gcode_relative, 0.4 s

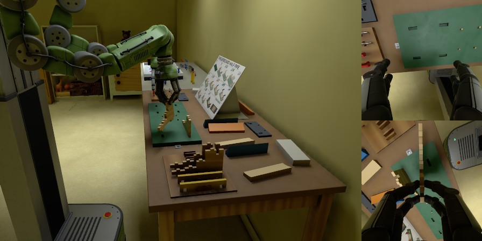R 493 33 938, 10 -6 -99, -94 31 -12, 2, tips 19 -8 145, 18 10 146, -18 9 146, -18 -9 146. L 422 360 927, 0 0 -100, 1 -100 0, 126, tips 18 74 147, 18 -74 147, -18 -74 147, -18 74 147. Base. Camera 523 -980 1259, 2 93 -37, 100 -2 0

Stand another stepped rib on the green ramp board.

T1 G91 G1 X-6.3 Y96.2 Z-15.5 A0.2 B-2.0 C15.4 S0.0
T2 G91 G1 X0.0 Y0.4 Z-0.2
